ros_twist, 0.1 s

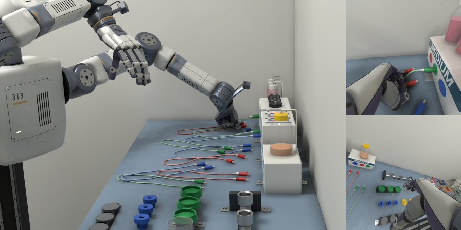R 444 76 345, 0 0 -100, 100 0 0, 96, tips 15 -12 123, 21 106 124, 4 106 125, -13 107 122, -28 104 102. L 283 819 -4, 24 35 -90, 82 -57 0, 0, tips 18 -37 106, 19 -52 108, 7 -43 69, -10 -40 61, -21 -39 55. Base. Camera 1456 -972 614, -62 74 -25, 78 63 -5

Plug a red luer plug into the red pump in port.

right_twist: {linear: {x: 0.000, y: 0.000, z: 0.000}, angular: {x: 0.00, y: 0.00, z: 0.00}}
right_gripper: {position: 0.096}
right_thumb: {thumb_x: 0.000, thumb_y: 0.000, thumb_z: 0.000}
right_index: {index_x: 0.000, index_y: 0.000, index_z: 0.000}
right_middle: {middle_x: 0.000, middle_y: 0.000, middle_z: 0.000}
right_ring: {ring_x: 0.000, ring_y: 0.000, ring_z: 0.000}
right_little: {little_x: 0.000, little_y: 0.000, little_z: 0.000}
left_twist: {linear: {x: -0.008, y: -0.005, z: 0.013}, angular: {x: 0.00, y: 0.00, z: 0.00}}
left_gripper: {position: 0.000}
left_thumb: {thumb_x: 0.000, thumb_y: 0.000, thumb_z: 0.000}
left_index: {index_x: 0.000, index_y: 0.000, index_z: 0.000}
left_middle: {middle_x: 0.000, middle_y: -0.010, middle_z: 0.000}
left_ring: {ring_x: 0.000, ring_y: 0.000, ring_z: 0.000}
left_little: {little_x: 0.000, little_y: 0.000, little_z: 0.000}
cmd_vel: {linear: {x: 0.000, y: 0.000}, angular: {z: 0.00}}
